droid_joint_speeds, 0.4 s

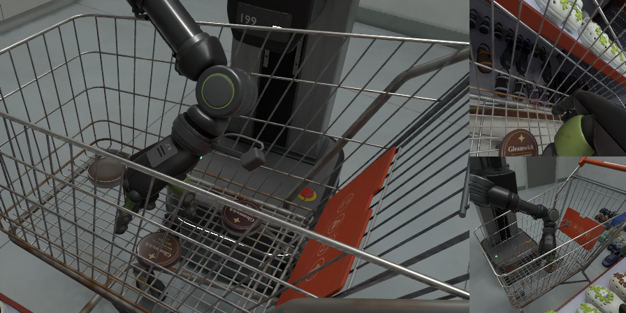R joints 112 11 56 93 79 79 -55, 513 1 510, -1 1 -100, 72 -69 -2, 61, tips 16 -2 113, 17 100 109, 6 50 71, -12 46 64, -26 44 58. Torso joints 386. Camera 917 255 1017, -73 -26 -63, -39 92 8

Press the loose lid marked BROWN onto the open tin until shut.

[-0.13, -0.05, -0.09, -0.02, -0.10, -0.08, 0.12, 0.27, 0.000, 0.000, 0.000, 0.000, 0.000, 0.000, 0.000, 0.000, 0.000, 0.000, 0.000, 0.000, 0.000, 0.000, 0.000, 0.000]
